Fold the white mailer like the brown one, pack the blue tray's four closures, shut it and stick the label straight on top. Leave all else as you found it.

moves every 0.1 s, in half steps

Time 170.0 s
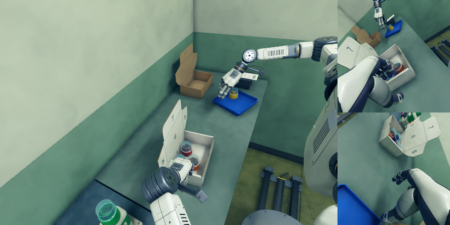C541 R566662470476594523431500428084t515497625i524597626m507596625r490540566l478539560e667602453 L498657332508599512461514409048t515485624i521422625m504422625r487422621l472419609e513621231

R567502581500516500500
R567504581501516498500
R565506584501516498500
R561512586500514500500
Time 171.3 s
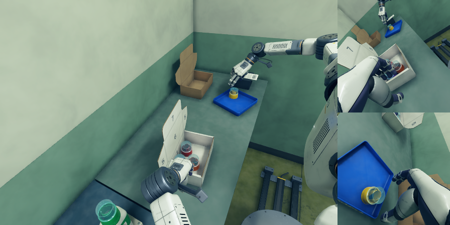C541 R590669505480594527420500439084t515497625i524597626m507596625r490540566l478539560e669600453 L498657332507599512461514409048t515485624i521422625m504422625r487422621l472419609e513621231

R500524500t500510500i500489500m500488500
R499548497
R499562497t500509499i500490499m500488500
R500562500t500508499i500489499m500488500
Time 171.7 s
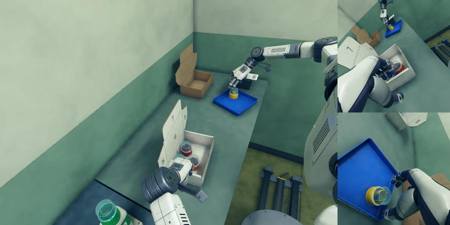C541 R590677504480594526420500439063t515507625i524586625m507584625r490540566l478539560e668604453 L498657332507599512461514409048t515485624i521422625m504422625r487422621l472419609e513621231

R500552500t500510500i500488500m500489500
R500538500t500511500i500495500m500495500
R500524500t500504500i500495500m500503500
R500516500t501501500i499500500m499498500
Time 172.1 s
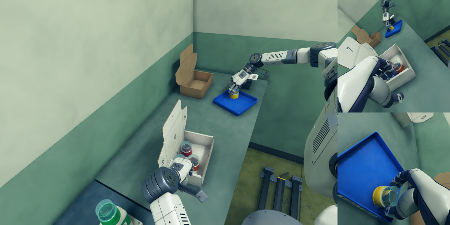C541 R590685505480594527420500440048t514514624i524577625m507577625r490540566l478539560e666609453 L498657332507599512461514409048t515485624i521422625m504422625r487422621l472419609e513621231

Rt502505500i499497500m499493499r500501498l501500498
Rt502510499i499495500r500500497
Rt501511499r500500497l501500497
Rt501513498i500494499m500493498r500500497
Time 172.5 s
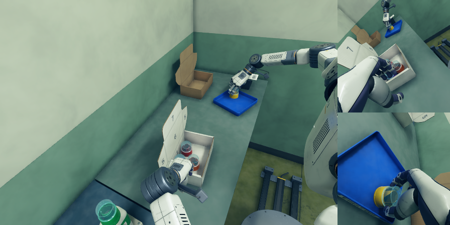C541 R590686504480594527420500439046t515514624i523576626m506575625r490540563l479539557e665610453 L498657332507599512461514409048t515485624i521422625m504422625r487422621l472419609e513621231

Rr500500497l501500497
R500500500r500500497
R500488500t500512499m500493499r500500497l500500498
R499472502r500501497l500500498
R499446502
